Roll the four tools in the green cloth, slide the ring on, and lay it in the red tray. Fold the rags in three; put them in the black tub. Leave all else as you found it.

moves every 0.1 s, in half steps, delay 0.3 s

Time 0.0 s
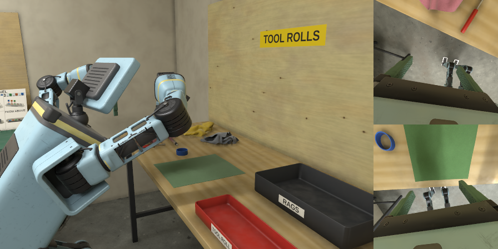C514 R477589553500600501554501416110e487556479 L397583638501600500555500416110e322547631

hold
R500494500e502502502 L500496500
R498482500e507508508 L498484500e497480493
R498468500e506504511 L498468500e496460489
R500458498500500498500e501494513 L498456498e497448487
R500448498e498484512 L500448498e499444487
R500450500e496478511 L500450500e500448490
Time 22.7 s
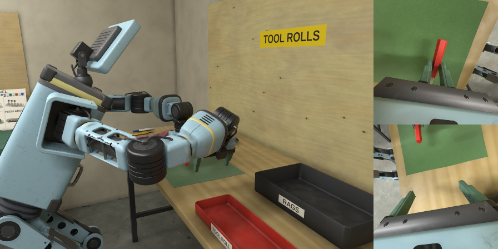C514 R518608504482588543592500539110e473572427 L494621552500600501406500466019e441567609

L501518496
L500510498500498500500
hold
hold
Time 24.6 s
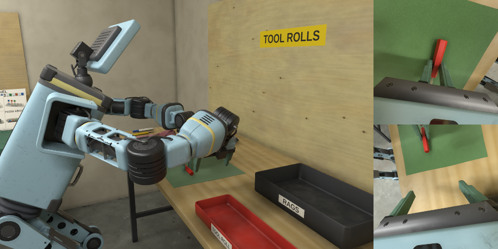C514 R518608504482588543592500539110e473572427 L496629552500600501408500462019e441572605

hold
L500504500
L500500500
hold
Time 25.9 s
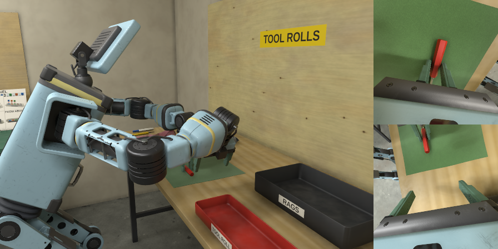C514 R518608504482588543592500539110e473572427 L496630552500600500408500462026e441572605

L500492498
L500482500
L500470502
L499460504
L499456504
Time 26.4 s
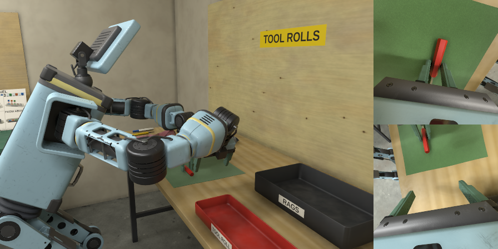C514 R518608504482588543592500539110e473572427 L496629552500600500408500462026e441571606

L496456507
L492454521500494502500
L484454536500488502500
L473460552500484500500e487480561
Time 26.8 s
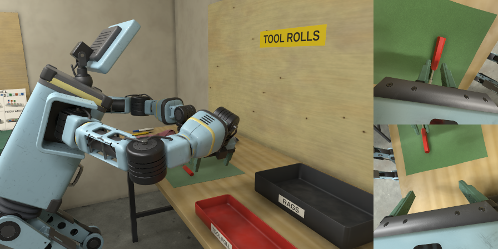C514 R518608504482588544592500539110e473572427 L495619553500600500408500462026e441567607

L467466563500480500500e481480574
L463474568500478500500
L465484568502478500503
L465488572502478502500
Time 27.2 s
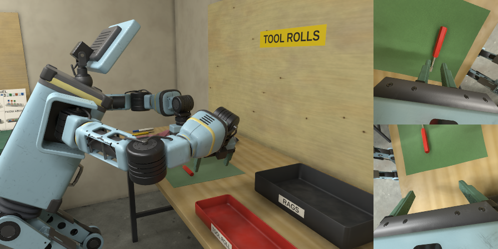C514 R518608504482588544592500539110e473571427 L491611561500600500412500453026e438563620

L462490576500478502500
L459492579500476500500e456496577
L458492583500474500500
L458490585500474502500
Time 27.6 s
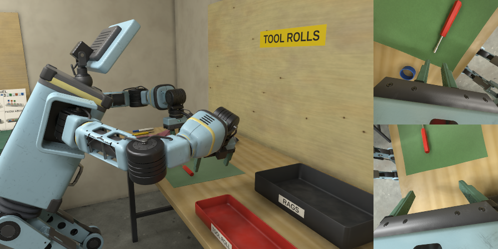C514 R518609504482588544592500539110e473571427 L484607577500600500421500439029e431563636

L457492589500474502500
L457492591500474500500
L454494593502474500503e432494563
L454494593502472502500e429492559
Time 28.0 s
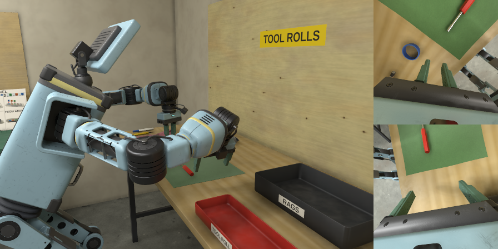C514 R518608504482588544592500539110e473571427 L474605595500600499434500425029e420562652

L456494593500472502500e425496554
L457496591500474500500
L457498591500476500500
L457498591502476502500
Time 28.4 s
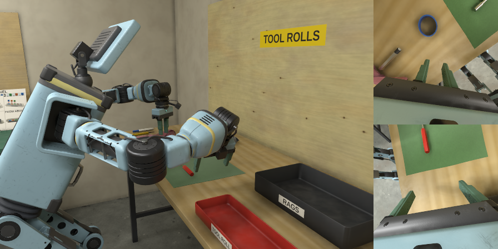C514 R518608504482588544592500539110e473572427 L465604615500600500451500413032e404562665

L457498587502476502503
L458498583500478500500
L459498581500478500500e428494522
L461500582502478500500
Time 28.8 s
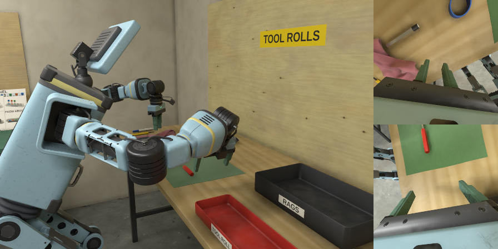C514 R518608504482588544592500539110e473572427 L455603635500600500468500405032e388562673

L463502582502478500500
L460504584500478500500
L458502585500478500500
L455502589500478500500
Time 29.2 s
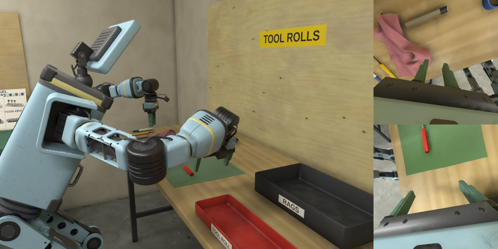C514 R517608504482588544592500539110e473572427 L447603653500600500484500401035e373562677

L455504589500476500500
L457506589502476502500e455492501
L457508589502476502500
L459508588502478500500
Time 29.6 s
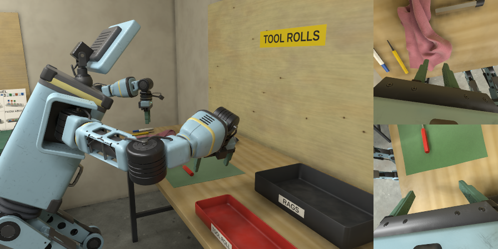C514 R517608504482588544592500539110e473572427 L436604674501600499503499400035e360563679

L458508585500478500500
L461508580500480500500
L464510574502480500500
L466510566502482500500
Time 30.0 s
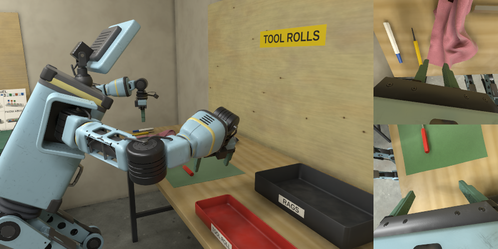C514 R518608504482588544592500539110e473572427 L428605691500600500518500402035e352562678

L469510561500484500500
L475510554500486500500
L478512545502488500500
L483512533502490500500
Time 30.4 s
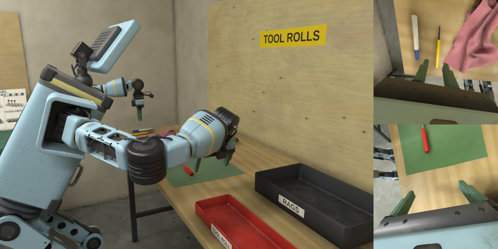C514 R518608504482588544592500539110e473572427 L420607706500600499532499405035e349563678

L487512524
L491516514500496500500
L494522509
L494528507500498500500
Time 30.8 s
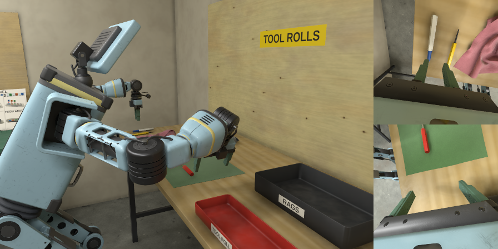C514 R518608504482588543592500539110e473572427 L416610715500600500540500408035e349563678

L495528505500498500500
L497524504
L498516502
L500508502
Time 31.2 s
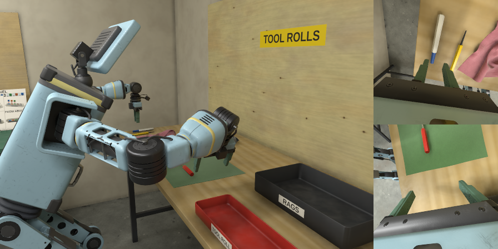C514 R518608504482588543592500539110e473572427 L415615717500600499542499409035e349564678

L500502500
hold
L500500500
L500502500500500500497
